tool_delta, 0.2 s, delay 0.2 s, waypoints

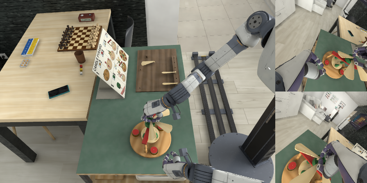R -14 882 544, -13 99 -4, -99 -13 1, 0, tips 18 37 106, 19 54 108, 7 44 67, -10 42 59, -21 40 54. L 64 891 375, 0 57 82, 87 -41 28, 0, tips 15 -37 124, 16 -57 126, 6 -44 74, -10 -40 66, -22 -39 59. Base. Camera 1084, -7 77 64, 100 9 0

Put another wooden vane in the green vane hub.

R497497499501505470500t500502499i500498499m500500500r500499501l500500500 L500501500500500500501t500500500i500500500m500500500r500500500l500500500 B500500500
